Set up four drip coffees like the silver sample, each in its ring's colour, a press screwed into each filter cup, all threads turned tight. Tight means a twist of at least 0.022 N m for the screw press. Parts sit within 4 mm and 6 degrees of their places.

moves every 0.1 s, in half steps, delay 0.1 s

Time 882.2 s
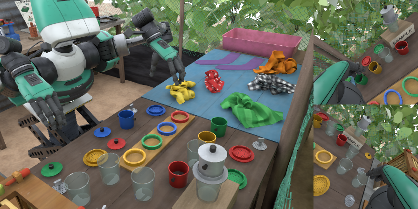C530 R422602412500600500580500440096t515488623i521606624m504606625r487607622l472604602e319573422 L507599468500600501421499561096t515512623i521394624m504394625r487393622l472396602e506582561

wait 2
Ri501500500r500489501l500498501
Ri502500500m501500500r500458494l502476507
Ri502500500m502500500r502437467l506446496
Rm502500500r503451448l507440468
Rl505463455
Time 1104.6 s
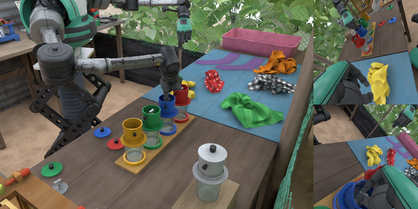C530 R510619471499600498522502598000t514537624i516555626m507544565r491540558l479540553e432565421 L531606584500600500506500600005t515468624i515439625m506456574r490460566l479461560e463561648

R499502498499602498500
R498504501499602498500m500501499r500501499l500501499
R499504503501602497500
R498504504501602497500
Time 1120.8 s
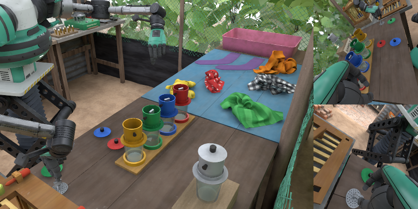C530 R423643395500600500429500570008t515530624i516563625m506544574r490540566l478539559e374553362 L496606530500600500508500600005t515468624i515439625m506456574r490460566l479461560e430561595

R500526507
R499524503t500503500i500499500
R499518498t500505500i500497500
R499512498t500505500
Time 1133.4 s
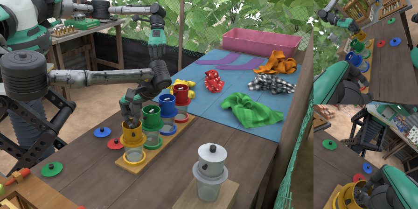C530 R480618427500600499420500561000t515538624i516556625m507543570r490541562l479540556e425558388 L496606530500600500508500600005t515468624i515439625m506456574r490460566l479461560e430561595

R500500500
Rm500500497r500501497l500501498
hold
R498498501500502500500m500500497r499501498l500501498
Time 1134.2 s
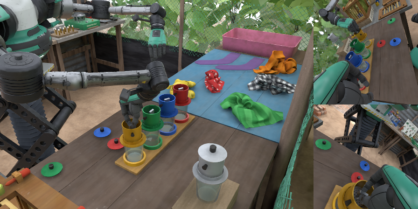C530 R479619427499600499431500572000t515538624i516556625m507544564r490542557l478541551e423559386 L497606530500600500508500600005t515468624i515439625m506456574r490460566l479461560e430561595

R498502497499600498500
R498502497501604497500
R499502498502604499500
R497502499502602499500
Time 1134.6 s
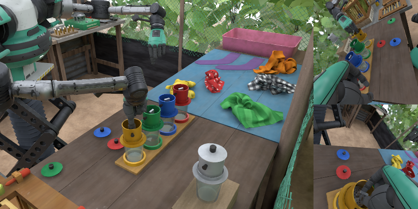C530 R479619427500600499494501600000t514538624i516556625m507545563r490542556l478542551e408559374 L496606530500600500508500600005t515468624i515439625m506456574r490460566l479461560e430561595

R497504499499602498500
R498504501499602498500t503513496r500501500
R498504501501602497500
R497504502499602498500
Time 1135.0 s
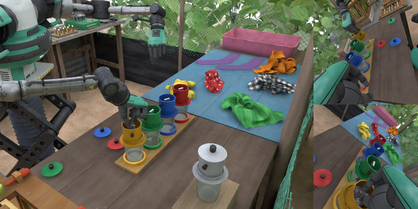C530 R479619427499600499565502576000t514538624i516556625m507545563r490543556l478542551e394556367 L496606530500600500508500600005t515468624i515439625m506456574r490460566l479461560e430561595

R498504504499602498500
R501504502499604498500
R501506502499604498500
R501506502497604499500
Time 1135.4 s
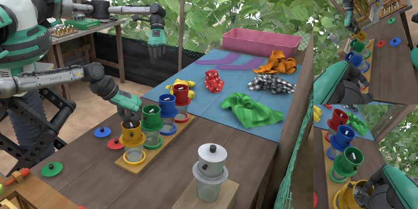C530 R479619428499600500599501511000t514538624i516556625m507545563r490543556l478542551e393557367 L496606530500600500508500600005t515468624i515439625m506456574r490460566l479461560e430561595

R501504502497604499500
R501504502497580499500
R501504502497540499500
hold
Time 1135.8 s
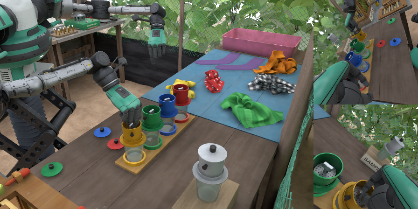C530 R479619428500600501583500444000t515538624i516556625m507545563r490543556l478542551e405564374 L496606530500600500508500600005t515468624i515439625m506456574r490460566l479461560e430561595

R499504498
hold
Rt502506498i501494498
R500502500499500503500t499500500i500499500
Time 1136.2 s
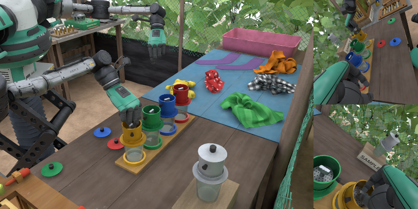C530 R479619428501600500580500440000t515538624i516556625m507545563r490543556l478542551e407564374 L496606530500600500508500600005t515468624i515439625m506456574r490460566l479461560e430561595

Rt500499500i500501500
R499500498t500499500i500502500
R499492498498486501500t501498500i500502500
R500480500498460501500t500497500i499503500e474474479
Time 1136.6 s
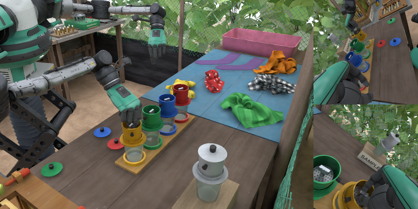C530 R479619428499600500580500440000t514536625i516558626m507545563r490543556l478542551e407564375 L496606530500600500508500600005t515468624i515439625m506456574r490460566l479461560e430561595

R500476500500430500500
R499480498501406502500i500501500m500500502r500499502l500499501
R499488498503396501500t500499500m500499507r500498506l501498505
R501492497503400501500m500500506r500499504l500498504
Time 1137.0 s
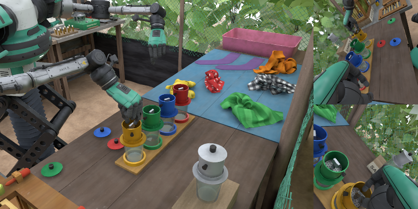C530 R479615428498600499598501483004t514534625i515560626m507545563r490543557l478542551e398558369 L496606530500600500508500600005t515468624i515439625m506456574r490460566l479461560e430561595

R501496497502408499500m500500503r500497504l501498504
R502498499502412499500m499498504r500498504l501498503
R502500499503414501500m499499504l501499503
R502500499503414501500m500499503
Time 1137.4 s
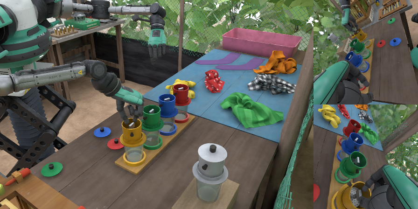C530 R479614428499600498586502550003t514533624i516560626m507543569r490540563l479539556e391555366 L496606530500600500508500600005t515468624i515439625m506456574r490460566l479461560e430561595

R501500497503410501500m500500502r500500502
R500500500503404501500m500501502r500501501l500501501e553514523
R499500503501396502500r500501501
R499498503501388502500l500500501
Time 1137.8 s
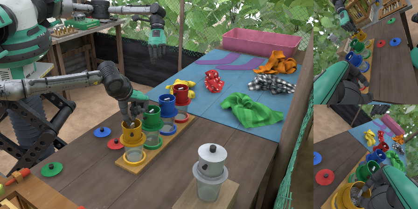C530 R479614427499600499536501593003t514533625i516560626m506543573r490540565l479539558e399557369 L496606530500600500508500600005t515468624i515439625m506456574r490460566l479461560e430561595

R499500503501384502500l500500501e588514557
R498500501501384502500
R498498501501392502500
R498500501500404500500
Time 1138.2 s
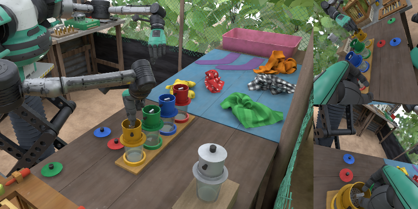C530 R479614428499600500455500589004t514533625i516560626m506544574r490540566l479539560e416560380 L497606530500600500508500600005t515468624i515439625m506456574r490460566l479461560e430561595

R500508500498428501500e545494547
R499518498497454502500t501502500i500498500
R499522498497478499500t500506500i500494500
R499520498
